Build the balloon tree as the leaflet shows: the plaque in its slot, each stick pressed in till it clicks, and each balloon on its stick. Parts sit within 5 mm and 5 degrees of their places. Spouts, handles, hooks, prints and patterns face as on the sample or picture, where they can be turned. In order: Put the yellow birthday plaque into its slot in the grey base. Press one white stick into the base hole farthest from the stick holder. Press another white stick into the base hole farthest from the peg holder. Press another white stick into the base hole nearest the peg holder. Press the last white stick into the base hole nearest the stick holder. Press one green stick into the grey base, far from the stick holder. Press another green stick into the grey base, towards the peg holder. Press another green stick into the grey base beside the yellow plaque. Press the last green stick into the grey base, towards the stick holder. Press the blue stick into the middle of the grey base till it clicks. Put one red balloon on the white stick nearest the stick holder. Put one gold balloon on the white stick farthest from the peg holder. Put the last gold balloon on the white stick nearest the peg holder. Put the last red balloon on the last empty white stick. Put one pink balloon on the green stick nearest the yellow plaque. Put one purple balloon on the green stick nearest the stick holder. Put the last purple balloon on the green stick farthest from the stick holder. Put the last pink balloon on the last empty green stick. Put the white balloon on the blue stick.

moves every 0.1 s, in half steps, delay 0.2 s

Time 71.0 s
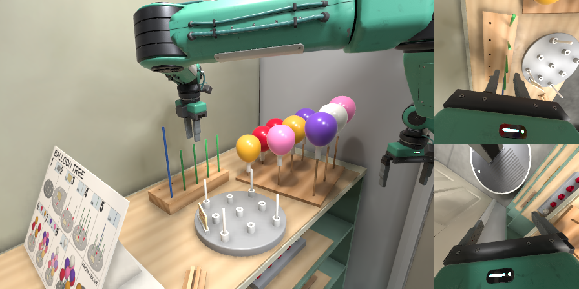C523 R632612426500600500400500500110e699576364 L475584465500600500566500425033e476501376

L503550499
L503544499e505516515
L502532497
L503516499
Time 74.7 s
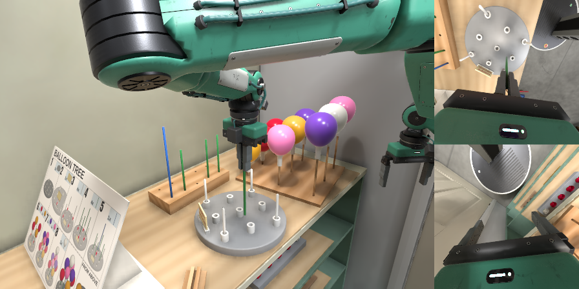C523 R632612426500600500400500500110e699576364 L515585406500600500566500425006e477498329

L509502489
hold
L504500498
hold
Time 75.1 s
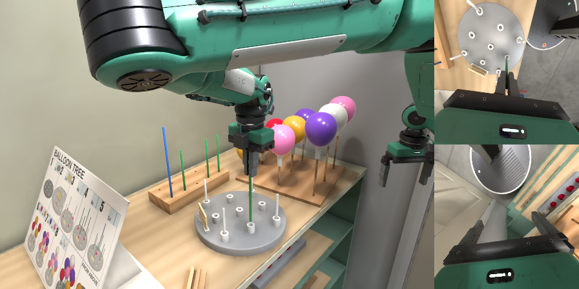C523 R632612426500600500400500500110e699576364 L516585404500600500566500425006e477498327

hold
hold
L503500499499500502500
L504504498
L504506498
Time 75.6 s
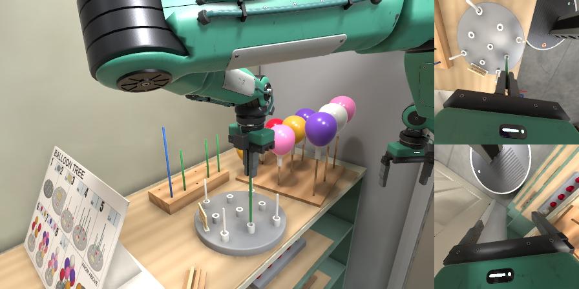C523 R632612426500600500400500500110e699576364 L516586404500600499566500425006e477498327

L504508498
L504508498
L504508498
L503508499
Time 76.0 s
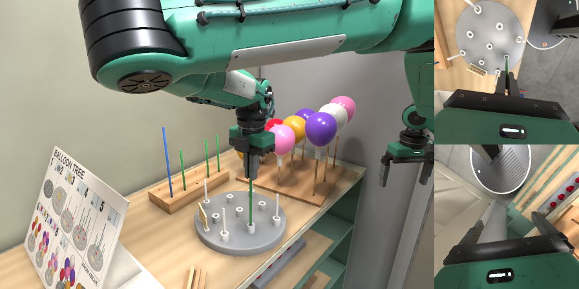C523 R632612426500600500400500500110e699576364 L516588404500600499566500425006e477499328

L503508499
L503508499
L503508499
L503510499
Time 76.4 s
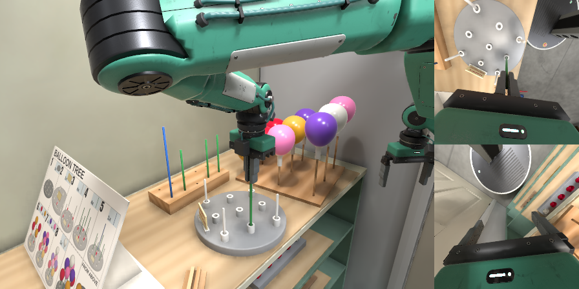C523 R632612426500600500400500500110e699576364 L516590404500600499566500425006e477499328

L503510499
L503510499
L504512498
L504514498
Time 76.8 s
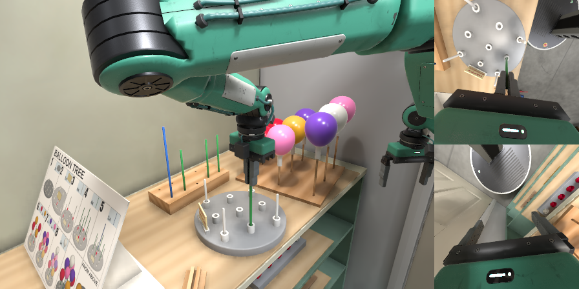C523 R632612426500600500400500500110e699576364 L516592404500600499566500425006e477500329

L502516497
L501516498
L501516498
L503498499
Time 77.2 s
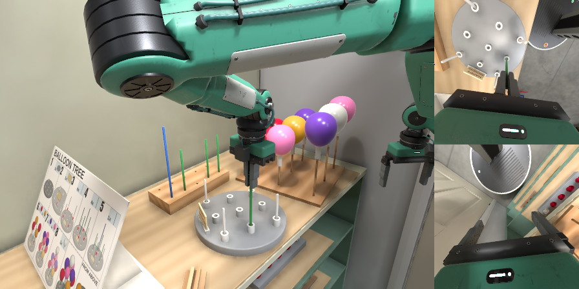C523 R632612426500600500400500500110e699576364 L516593404499600500566500425006e477500330

hold
hold
hold
hold
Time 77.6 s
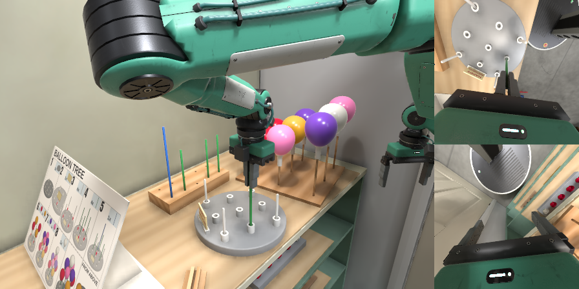C523 R631613426500600500400500500110e699576364 L516593404500600500566500425006e477501329

hold
hold
L503496499
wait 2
L504496498
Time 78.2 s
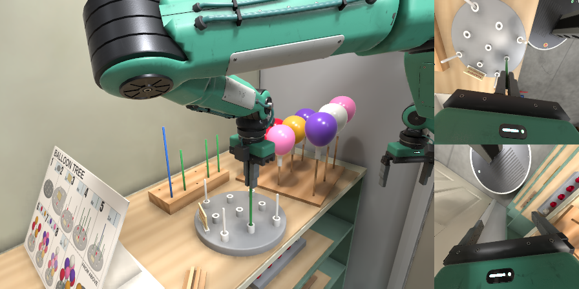C523 R632612426500600500400500500110e699576364 L516593404500600500566500425006e477501329

hold
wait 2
L503496499499500502527
hold
hold
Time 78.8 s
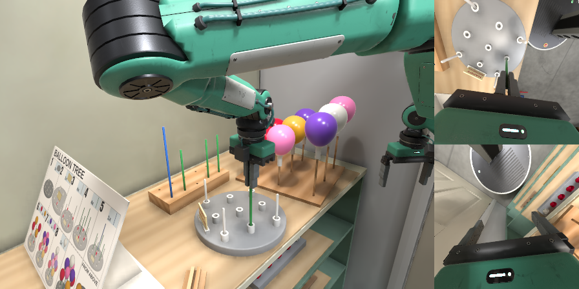C523 R632612426500600500400500500110e699576364 L516593404500600500566500425006e477501329

hold
L503494499
L503484499
L503470499
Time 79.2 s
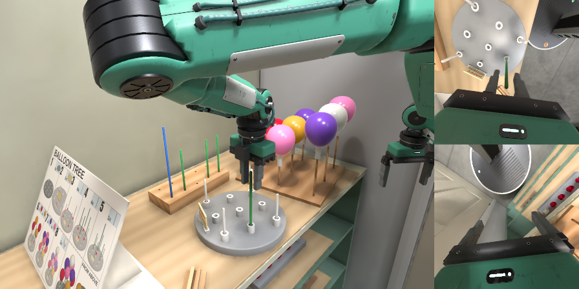C523 R632612426500600500400500500110e699576364 L516593404499600499566500425033e477500329

L503452499
L501440505
L497434517
L488442532
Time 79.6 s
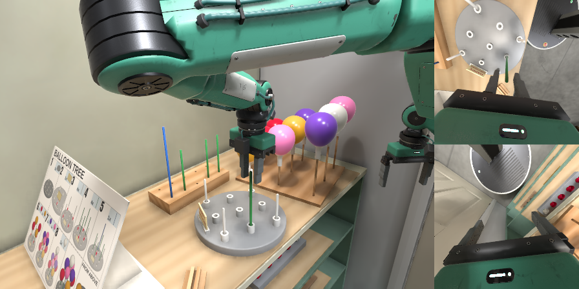C523 R632612426500600500400500500110e699576364 L516585404499600500566500425033e477498326

L481456549
L473474567e487492555
L464492583e486494573
L460502594e487496583
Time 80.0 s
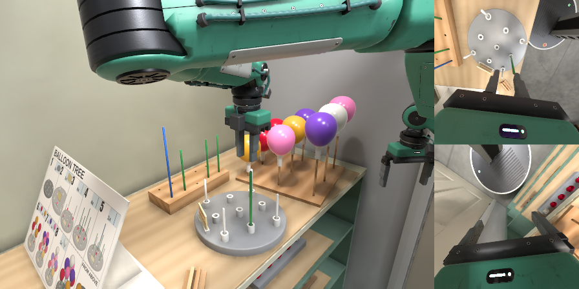C523 R632613426500600500400500500110e699576364 L512574415499600499566500425033e475496333

L459508599501500498500
L459508599
L459508596
L459508596
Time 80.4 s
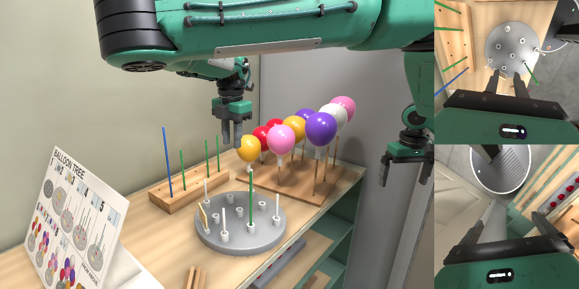C523 R632613426500600500400500500110e699576364 L503575434500600499566499425033e473496352

L460508597e507502585
L459512596
L461514593
L465516581
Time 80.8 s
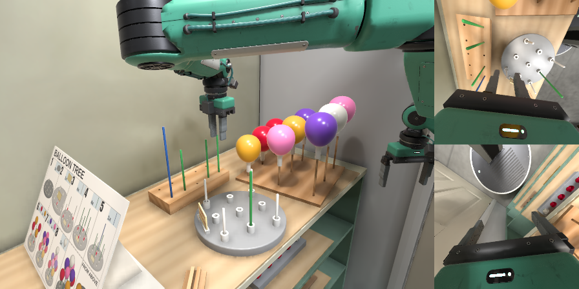C523 R632612426500600500400500500110e699576364 L492578458500600499566499425033e475498371

L472516565
L480514546
L490512526
L496506511
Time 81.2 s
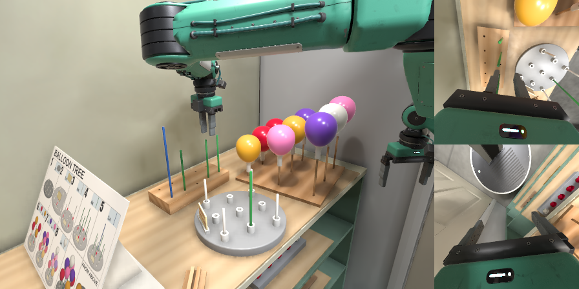C523 R632612426500600500400500500110e699576364 L486581473500600499566499425033e479501384

L500500504502500501500
L503498502
hold
L503498499
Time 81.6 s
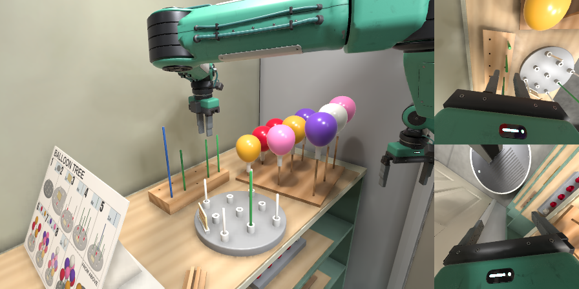C523 R632612426500600500400500500110e699576364 L485583475500600500566500425033e479502386

hold
L503498499
L503498499
hold
L503502499
L503510499
L504524498
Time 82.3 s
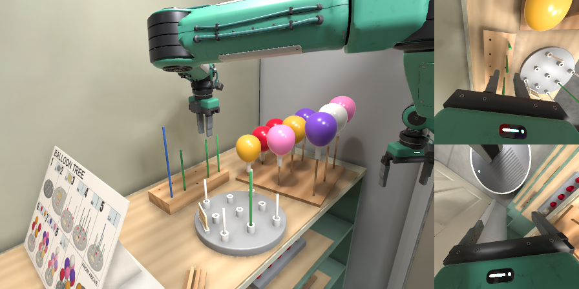C523 R632612426500600500400500500110e699576364 L485583476500600500566500425033e479502386

L502540497
L502548497
L503548499
L503540499
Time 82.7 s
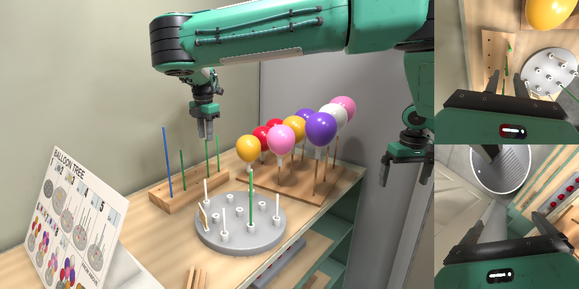C523 R632612426500600500400500500110e699576364 L485591475500600500566500425033e480506387

L503524499
L504512498
hold
L503498499
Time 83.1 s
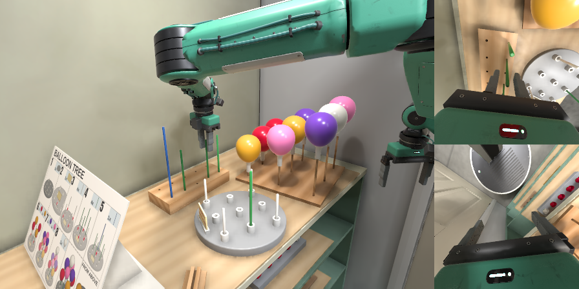C523 R632612426500600500400500500110e699576364 L485598475500600500566500425033e481509388

L503496499500500500467
hold
hold
L503498499
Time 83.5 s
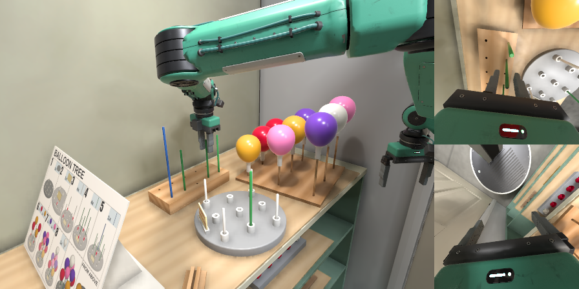C523 R632612426500600500400500500110e699576364 L485598475500600500566500425014e481509388

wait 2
L503492499
L503484499
L503470499e497480498
L504458500
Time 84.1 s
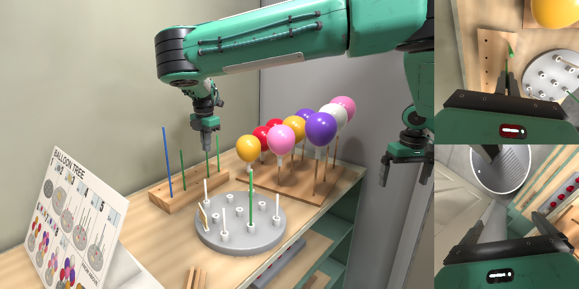C523 R632612426500600500400500500110e699576364 L485597475500600500566500425006e481509388

L505446499
L506438497
L513442489
L522450478
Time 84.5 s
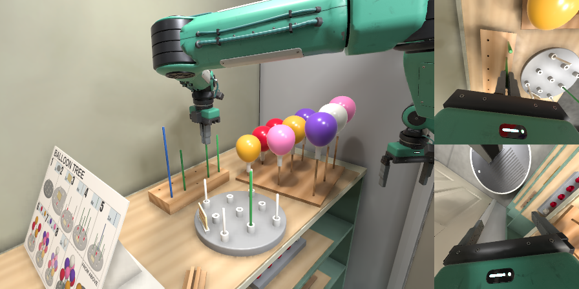C523 R632612426500600500400500500110e699576364 L485586475500600500566500425006e479503386

L534464464
L546480452
L558496439
L568506430500500500500
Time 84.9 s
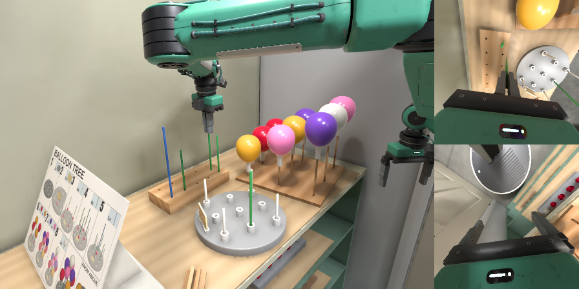C523 R632612426500600500400500500110e699576364 L490579469500600500566500425006e477499379

L571512425e491498456
L572512426
L572512426
L571514425
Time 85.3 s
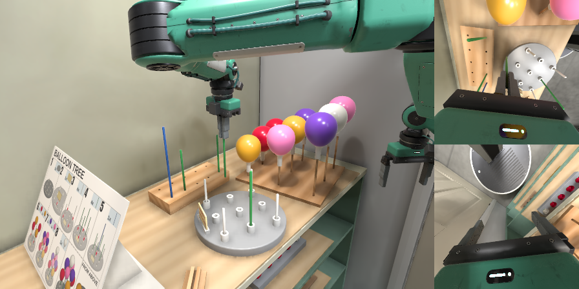C523 R632612426500600500400500500110e699576364 L504581454500600500566501425006e475499369

L570512427
L565510431
L555508444e498500483
L544508456e501502491
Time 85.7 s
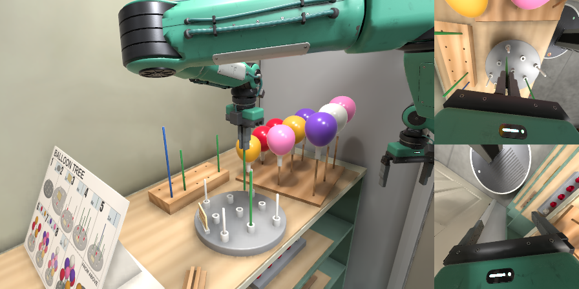C523 R632612426500600500400500500110e699576364 L519583438500600500566500425006e474501361

L530504471
L520502481
L510500490
L506500494
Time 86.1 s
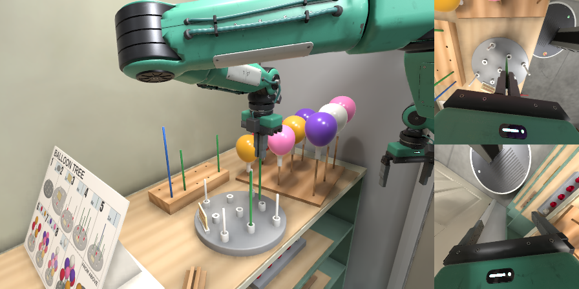C523 R632612426500600500400500500110e699576364 L528585429500600500566500425006e474502359

hold
hold
hold
L503500499499500502500
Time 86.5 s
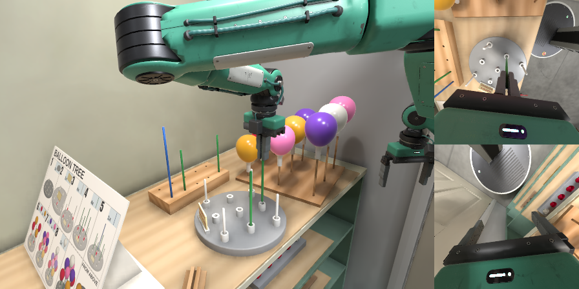C523 R632612426500600500400500500110e699576364 L528586428500600500566500425006e474502358

L504504498
L504508498
L504508498
L504508498
L503508499
